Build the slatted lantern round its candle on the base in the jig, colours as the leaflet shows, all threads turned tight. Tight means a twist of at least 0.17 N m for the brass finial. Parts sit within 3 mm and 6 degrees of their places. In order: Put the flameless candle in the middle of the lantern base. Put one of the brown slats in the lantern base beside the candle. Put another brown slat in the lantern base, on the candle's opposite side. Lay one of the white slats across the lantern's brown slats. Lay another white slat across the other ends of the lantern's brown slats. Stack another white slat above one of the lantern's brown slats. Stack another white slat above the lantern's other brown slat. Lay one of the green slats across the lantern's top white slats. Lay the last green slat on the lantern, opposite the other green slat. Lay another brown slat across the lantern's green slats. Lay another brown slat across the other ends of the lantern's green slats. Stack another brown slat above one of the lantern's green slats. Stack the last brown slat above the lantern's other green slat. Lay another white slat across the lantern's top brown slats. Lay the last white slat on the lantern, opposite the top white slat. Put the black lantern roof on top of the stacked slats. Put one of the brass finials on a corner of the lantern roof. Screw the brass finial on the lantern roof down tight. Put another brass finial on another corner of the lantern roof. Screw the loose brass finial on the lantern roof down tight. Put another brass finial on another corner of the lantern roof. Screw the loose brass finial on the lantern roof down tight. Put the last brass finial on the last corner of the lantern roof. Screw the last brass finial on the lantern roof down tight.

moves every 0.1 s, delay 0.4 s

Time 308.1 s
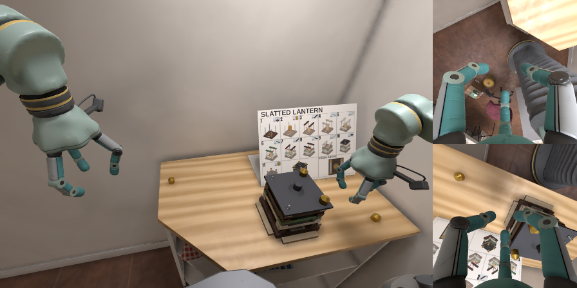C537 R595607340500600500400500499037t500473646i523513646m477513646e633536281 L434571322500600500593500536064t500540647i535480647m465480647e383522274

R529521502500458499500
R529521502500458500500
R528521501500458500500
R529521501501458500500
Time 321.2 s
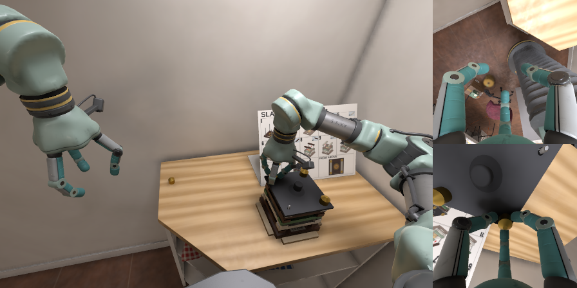C537 R544612360500600500402500480028t500477646i520510646m481510645e604567326 L434571322500600500593500536064t500540647i535480647m465480647e383522274

R500498498500432500500
R500498498500431500500
R499498499500431500500
R499498499500431500500
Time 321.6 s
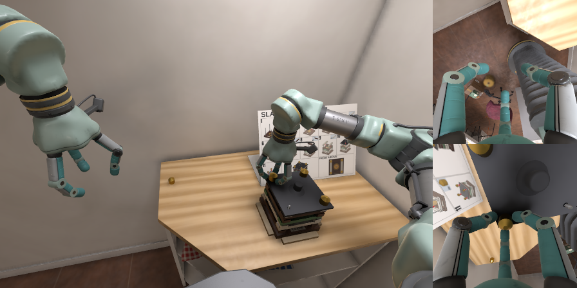C537 R544612360500600500454500411031t500476646i521511647m480512646e605563326 L434571322500600500593500536064t500540647i535480647m465480647e383522274

R499498499500431500500
R500498498500431500500
R500498498500431500500
R500499498500431501500
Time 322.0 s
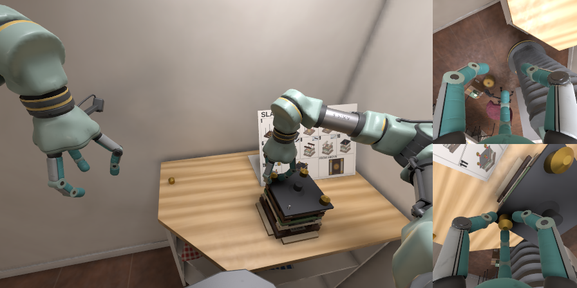C537 R544612360500600500528500404032t500476646i521512647m479512646e605559326 L434571322500600500593500536064t500540647i535480647m465480647e383522274

R499499499500431501500
R499498499500431500500
R500498499500431500500
R500498499500431500500
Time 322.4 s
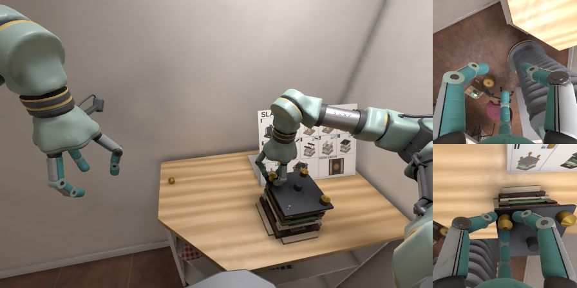C537 R544612360501600500596499472032t500476646i521512647m479512646e606555326 L434571322500600500593500536064t500540647i535480647m465480647e383522274

R500498499500432500500
R499498499500431500500
R499498498500431500500
R499498498500435500500
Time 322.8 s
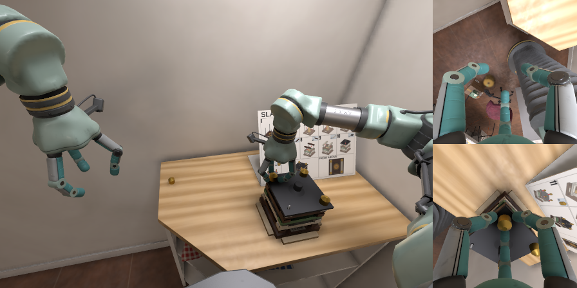C537 R544612360500600500588500547032t500476646i521512647m479512646e606553326 L434571322500600500593500536064t500540647i535480647m465480647e383522274

R500499498500456500500
R499499499500479500500
R499498499
hold
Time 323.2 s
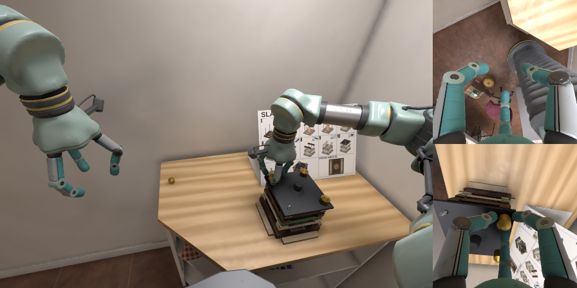C537 R544612360500600500509500600032t500476646i521512647m479512646e606550326 L434571322500600500593500536064t500540647i535480647m465480647e383522274

hold
Rt500504500i496498500m503498500
Rt500510500m508495500
Rt500504500i495498500
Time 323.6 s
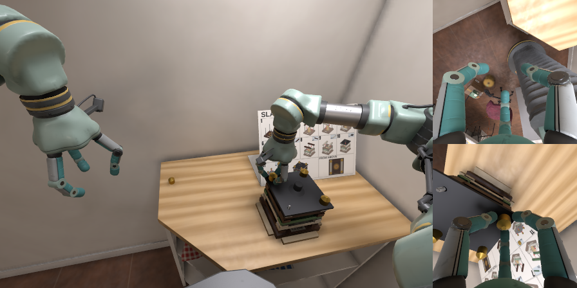C537 R544612360500600500480500598032t500476646i521512647m479512646e606549326 L434571322500600500593500536064t500540647i535480647m465480647e383522274

Rt500499500i495498500m504498500
R500499499i496497500m499500500
Rt500506498i496498498m505497497
Rt500512496i490494494m512493494
hold
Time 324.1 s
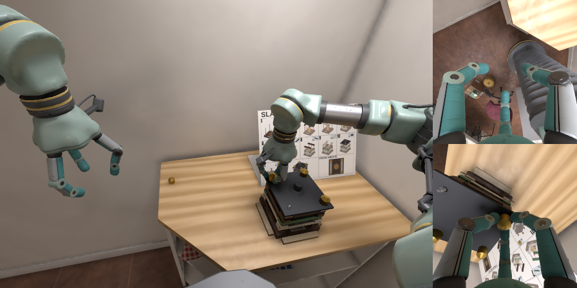C537 R544612360500600500481500598023t500481647i518510647m483510647e606549326 L434571322500600500593500536064t500540647i535480647m465480647e383522274

R500498499500504500500t500511495i488493493m513492493
R499498499500523500500i487493493m514492493
R499498499500545500500
R499498499501560500500m513491493
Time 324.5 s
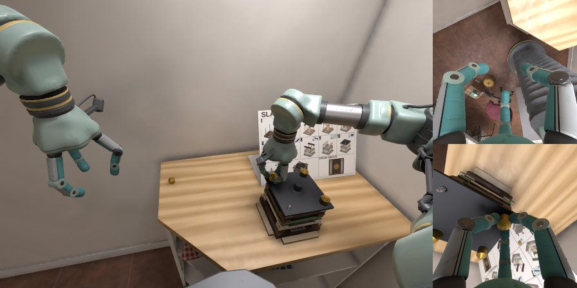C537 R544612360500600500481500598020t500481646i515509646m485509646e606549326 L434571322500600500593500536064t500540647i535480647m465480647e383522274

R499498499501564500500t500512495m514491492
R499498498500565500500
R499498498500565500500t500513494i485492491m516489491
R499498499500565500500t500514493i483491490m518488489
